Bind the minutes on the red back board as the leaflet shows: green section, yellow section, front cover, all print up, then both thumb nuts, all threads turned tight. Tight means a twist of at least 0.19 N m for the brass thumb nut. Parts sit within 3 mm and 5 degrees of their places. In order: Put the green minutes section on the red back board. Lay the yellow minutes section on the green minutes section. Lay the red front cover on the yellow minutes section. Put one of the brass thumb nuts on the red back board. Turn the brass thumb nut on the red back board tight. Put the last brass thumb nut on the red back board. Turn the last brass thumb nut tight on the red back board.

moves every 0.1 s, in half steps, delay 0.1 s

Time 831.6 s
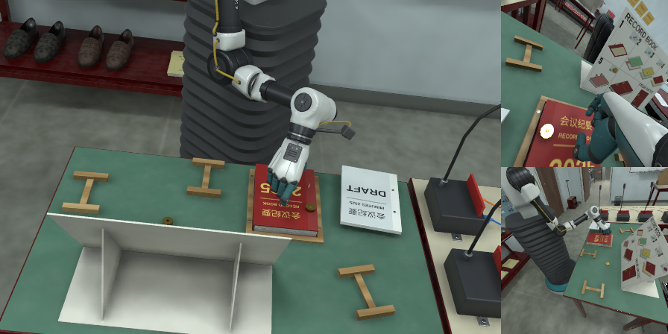C542 R542735483500600499459500409020t517522607i517572608m507543574r490540566l479539560e501702568

R388500485501516502500
R388506485501516502500
R388512485500516500500
R389518484500516500500
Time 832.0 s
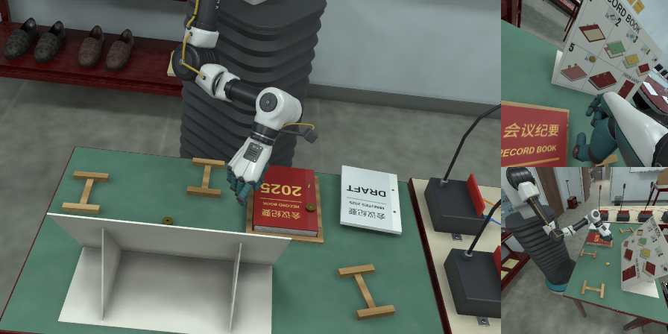C542 R519735480500600500449500414020t517522607i517572608m507543574r490540566l479539560e477696563

R389522484500516500500
R391528485501516502500
R393532485501514502500
R399538486500514500500
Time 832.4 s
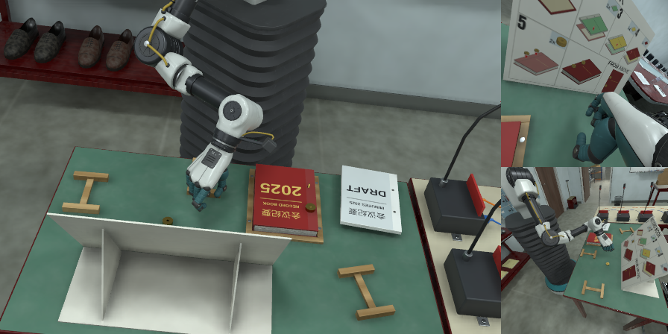C542 R496740476500600501439501421020t517522607i517572608m507543574r490540566l479539560e457684558

R410538487498512501500
R431532490498510501500
R455524493500506500500
R477514498500504500500
